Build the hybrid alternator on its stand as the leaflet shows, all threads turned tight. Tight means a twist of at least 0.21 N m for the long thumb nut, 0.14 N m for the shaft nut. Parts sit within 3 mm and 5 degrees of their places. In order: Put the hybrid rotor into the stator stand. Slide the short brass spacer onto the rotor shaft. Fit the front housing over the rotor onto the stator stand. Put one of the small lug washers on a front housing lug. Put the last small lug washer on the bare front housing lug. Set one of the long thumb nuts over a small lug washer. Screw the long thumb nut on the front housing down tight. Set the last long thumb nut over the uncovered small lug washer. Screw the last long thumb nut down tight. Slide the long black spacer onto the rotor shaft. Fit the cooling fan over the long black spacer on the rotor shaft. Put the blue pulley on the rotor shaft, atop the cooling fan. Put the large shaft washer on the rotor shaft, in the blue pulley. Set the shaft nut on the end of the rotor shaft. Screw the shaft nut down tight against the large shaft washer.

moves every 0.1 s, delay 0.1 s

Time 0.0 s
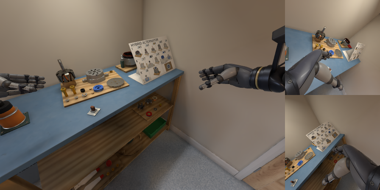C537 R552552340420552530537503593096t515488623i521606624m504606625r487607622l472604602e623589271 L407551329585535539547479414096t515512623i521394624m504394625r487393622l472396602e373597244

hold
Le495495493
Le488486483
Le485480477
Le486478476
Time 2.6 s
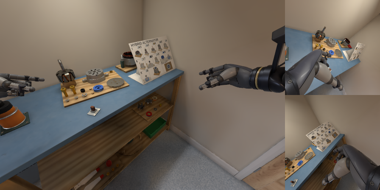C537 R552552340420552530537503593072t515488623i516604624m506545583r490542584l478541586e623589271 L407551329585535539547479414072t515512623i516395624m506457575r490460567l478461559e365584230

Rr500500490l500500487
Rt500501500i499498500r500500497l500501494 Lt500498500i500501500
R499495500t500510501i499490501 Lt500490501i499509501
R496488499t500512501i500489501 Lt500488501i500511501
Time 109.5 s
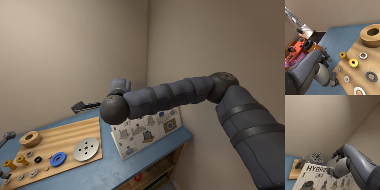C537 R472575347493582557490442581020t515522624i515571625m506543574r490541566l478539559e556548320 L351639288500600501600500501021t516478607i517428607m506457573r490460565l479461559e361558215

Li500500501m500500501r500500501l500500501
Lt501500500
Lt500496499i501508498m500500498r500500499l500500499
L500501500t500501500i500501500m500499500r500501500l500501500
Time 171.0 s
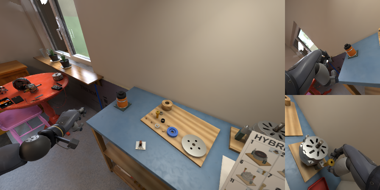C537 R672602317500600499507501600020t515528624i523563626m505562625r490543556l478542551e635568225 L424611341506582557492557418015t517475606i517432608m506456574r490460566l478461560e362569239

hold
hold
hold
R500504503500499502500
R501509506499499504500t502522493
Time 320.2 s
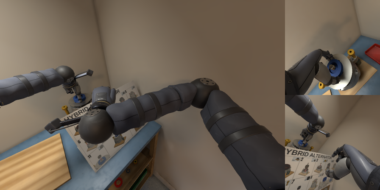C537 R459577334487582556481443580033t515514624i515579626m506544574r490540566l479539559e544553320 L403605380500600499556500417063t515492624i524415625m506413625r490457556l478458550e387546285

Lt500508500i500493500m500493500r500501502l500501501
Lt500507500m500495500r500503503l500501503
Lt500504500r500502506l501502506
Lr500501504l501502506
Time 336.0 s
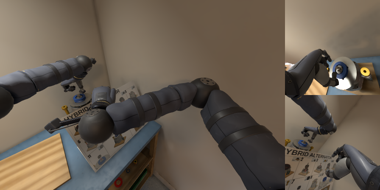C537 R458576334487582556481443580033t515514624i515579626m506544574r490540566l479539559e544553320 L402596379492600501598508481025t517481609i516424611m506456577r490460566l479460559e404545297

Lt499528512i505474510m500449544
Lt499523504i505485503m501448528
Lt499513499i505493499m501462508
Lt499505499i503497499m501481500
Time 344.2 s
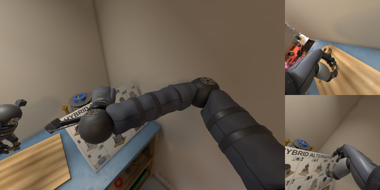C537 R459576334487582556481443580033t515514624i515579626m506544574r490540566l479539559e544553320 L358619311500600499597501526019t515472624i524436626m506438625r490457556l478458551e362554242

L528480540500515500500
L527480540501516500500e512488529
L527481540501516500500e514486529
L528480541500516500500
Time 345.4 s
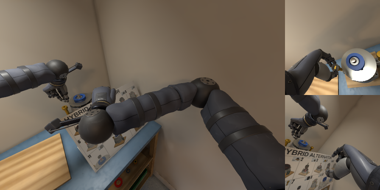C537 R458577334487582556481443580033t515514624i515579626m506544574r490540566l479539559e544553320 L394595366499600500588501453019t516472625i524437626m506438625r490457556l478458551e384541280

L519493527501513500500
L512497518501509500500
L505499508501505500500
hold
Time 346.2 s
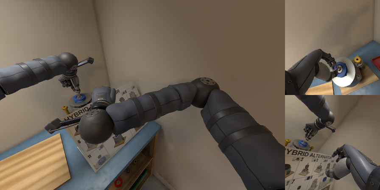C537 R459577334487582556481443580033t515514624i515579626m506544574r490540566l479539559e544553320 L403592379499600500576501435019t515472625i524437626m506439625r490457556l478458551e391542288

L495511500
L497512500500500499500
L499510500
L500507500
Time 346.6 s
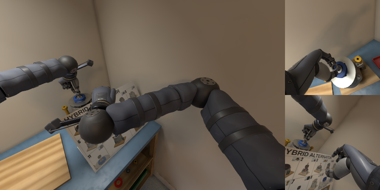C537 R459577334487582556481443580033t515514624i515579626m506544574r490540566l479539559e544553320 L402596380500600500576500435019t515472625i524437626m506439625r490457556l478458551e391544288

L501506499e501500502
L501504499e501498501
L501501500500500500500
hold
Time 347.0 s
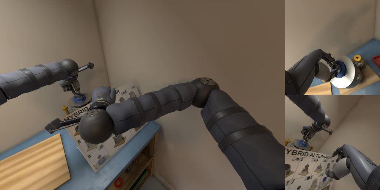C537 R459577334487582556481443580033t515514624i515579626m506544574r490540566l479539559e544553320 L402599379500600500576500435019t515472625i524437626m506439625r490457556l478458551e391544288

hold
L501502500
L501504500500503500500
L501503500500516500500
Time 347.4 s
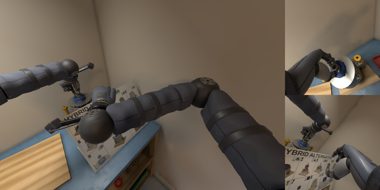C537 R459577334487582556481443580033t515514624i515579626m506544574r490540566l479539559e544553320 L402599380500600500575500434019t515472625i524437626m506439625r490457556l478458551e391544288

L501501499500531500500t502487496m500501500
L501499499500538500500t502489497i498510497
L501499499500539500500i498511497e482505483
L502499499500539499500t502488497i498512496m500502499
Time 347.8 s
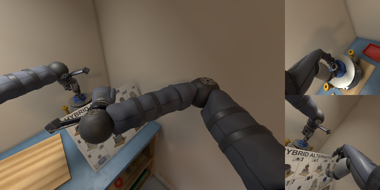C537 R459577334487582556481443580033t515514624i515579626m506544574r490540566l479539559e544553320 L402600380499600500538500408019t515471624i524436626m506438625r490457556l478458551e384547282

L502499499500539499500t502487496i498513496m500503499
L502499499500539500500m500504499
L502499499500539500500
L502499499499539500500
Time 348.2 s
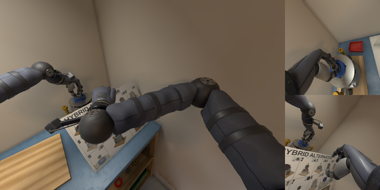C537 R459577334487582556481443580033t515514624i515579626m506544574r490540566l479539559e544553320 L402600380499600500480500402019t515471624i524436626m506438625r490457556l478458551e380551278

L502499498500536499500i498513496
L502499498500523499500
hold
hold
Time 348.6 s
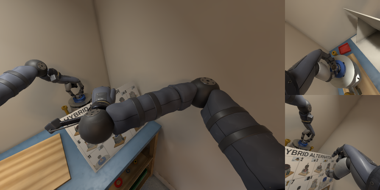C537 R459577334487582556481443580033t515514624i515579626m506544574r490540566l479539559e544553319 L402600380500600501442500419019t515472624i524437626m506438625r490457556l478458551e384556282

hold
Lt502493498i499506498m500501499
Lt501500500i500500501m500501500
Lt500501500i500498500m500498500
Lt500503500i500497500m500497500
Lt500504500i500497499m500496500
Lt500508500i500492499m500491500r500501502l500501501
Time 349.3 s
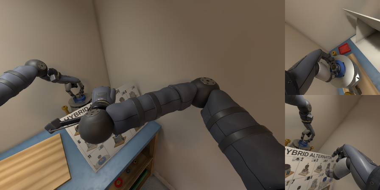C537 R459577334487582556481443580033t515514624i515579626m506544574r490540566l479539559e544553320 L402600380500600500442500419023t514474624i524434626m506436626r490457556l478458551e384556283

Lt501514500i500485499m500482499r500503503l501503503
Lt501518500i500481500m500477499r500502506l500501504
Lt500513500m500485500r500501504l500501503
Lt500507500l500501506
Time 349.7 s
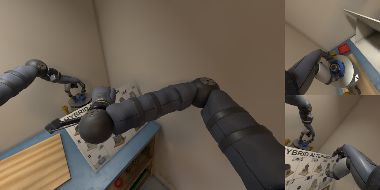C537 R458577334487582556481443580033t515514624i515579626m506544574r490540566l479539559e544553320 L402600379500600500442500419052t515487624i524420626m506419625r490460559l478460553e384556283

Lr500499504
Lm500501500
Lr500500502
Lr500500502
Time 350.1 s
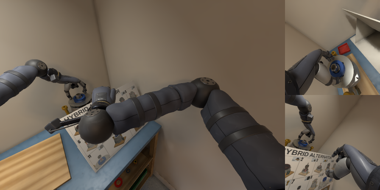C537 R458577334487582556481443580033t515514624i515579626m506544574r490540566l479539559e544553320 L402600379500600500442500419066t515494624i524413626m506412625r490459564l478461559e384556283

L500500500500491500500r500501501e495495495
L500500500500476500500
L500499499500465500500r500501501
L501500499500462500500
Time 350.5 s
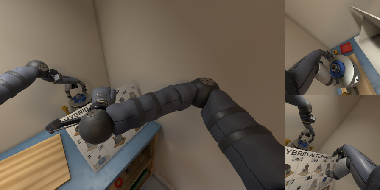C537 R458577334487582556481443580033t515514624i515579626m506544574r490540566l479539559e544553320 L402600379500600500457499410066t515494624i524413626m506413625r490460565l478461559e382555280

L501499500500461500500e500482498
L501500500500459500500e504488502
L501500500500456500500
L500500501500454500500
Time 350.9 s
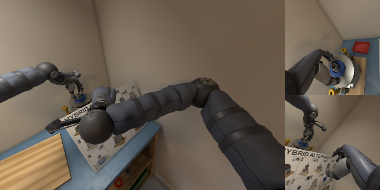C537 R459577334487582556481443580033t515514624i515579626m506544574r490540566l479539559e544553320 L402600379500600499515499401066t515494624i524413626m506413625r490460566l478461559e381548279

L500499501500452500500
L500499501500461501500
L499500503500480501500
L497500503500494500500
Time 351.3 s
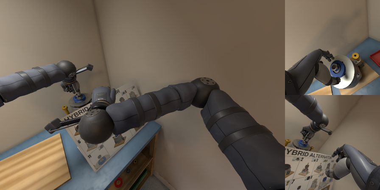C537 R458577334487582556481443580033t515514624i515579626m506544574r490540566l479539559e544553320 L402600380500600500572500431066t515494624i524413626m506413625r490460566l478461559e389546287

L495500503
L496500503
L497500504
L497500504
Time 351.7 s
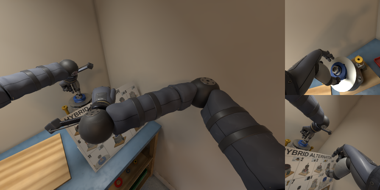C537 R459577334487582556481443580033t515514624i515579626m506544574r490540566l479539559e544553320 L400600381500600500576500435066t515494624i524413626m506413625r490460566l478461559e391547289

L496500504
L497500503
hold
L500499500
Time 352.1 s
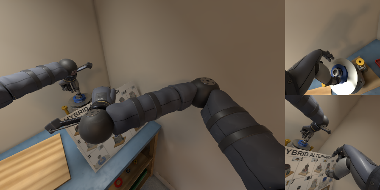C537 R458577334487582556481443580033t515514624i515579626m506544574r490540566l479539559e544553320 L399600383500600500576500435066t515494624i524413626m506413625r490460566l478461559e392547289

hold
hold
L490500498
L481500498
L479500503
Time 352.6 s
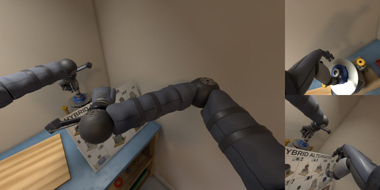C537 R458577334487582556481443580033t515514624i515579626m506544574r490540566l479539559e544553320 L397600383500600500576500435067t516495624i524413626m506413625r490460566l478461559e391547289

L481500511500499500500
L491500518t500493501
L502500521t502492501
L513500517t505492501
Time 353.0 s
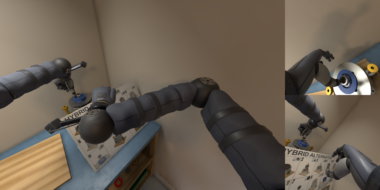C537 R459577334487582556481443580033t515514624i515579626m506544574r490540566l479539559e544553320 L390600387500600500576500435070t511498624i524413626m506413625r490460566l478461559e394549291

L521500510t507496500
L523499499t507501500e505495503
L520499489t505505500
L510500482t502509500
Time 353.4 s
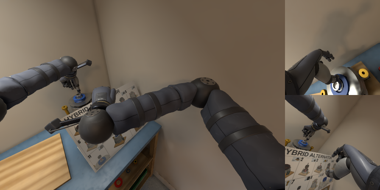C537 R459577334487582556481443580033t515514624i515579626m506544574r490540566l479539559e544553319 L396600390500600500576500435056t516484624i524413626m506413625r490460566l478461559e399549294

L499500479t499509500
L488500484t498506500
L481500492t495504500
L480500502t494501500
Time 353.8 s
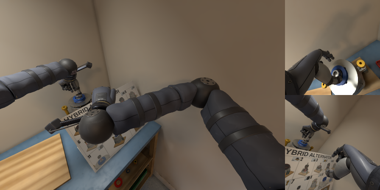C537 R458577334487582556481443580033t515514624i515579626m506544574r490540566l479539559e544553320 L397600383500600500576500436068t521496624i524413626m506413625r490460566l478461559e392548289

L482500510t494496500
L490500518t496492500
L500500522t500490500
L513501518t504491501
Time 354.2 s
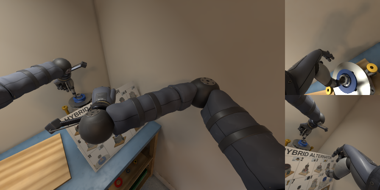C537 R459577334487582556481443580033t515514624i515579626m506544574r490540566l479539559e544553320 L390600386500600500576500436072t510500623i524413626m506413625r490460566l478461559e393549291

L521501511t507494501
L523500500t509500501e505495502
L521499490t508505501
L511499481t505509500
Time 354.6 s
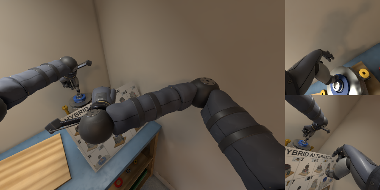C537 R459577334487582556481443580033t515514624i515579626m506544574r490540566l479539559e544553319 L396600390500600500576500435056t514484624i524413626m506413625r490460566l478461559e399549294

L499499479t501511500
L488499484t499507500
L481501492t496505500
L480501503t495501500
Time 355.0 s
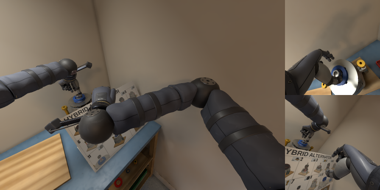C537 R458577334487582556481443580033t515514624i515579626m506544574r490540566l479539559e544553320 L397600383499600500577500436068t521496624i524413626m506413625r490460566l478461559e392547289

L484501511t496497500
L492500518t497492500
L501500521t500491501
L513500518t504491501
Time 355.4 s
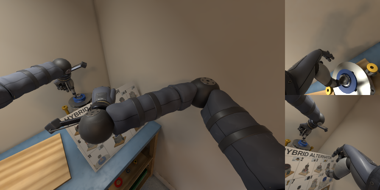C537 R459576334487582556481443580033t515514624i515579626m506544574r490540566l479539559e544553320 L390600386500600500576500435073t510500624i524413626m506413625r490460566l478461559e393549291

L522500511t507494501
L524500501t510499501
L521500490t508505500e495494496
L512500482t505510500
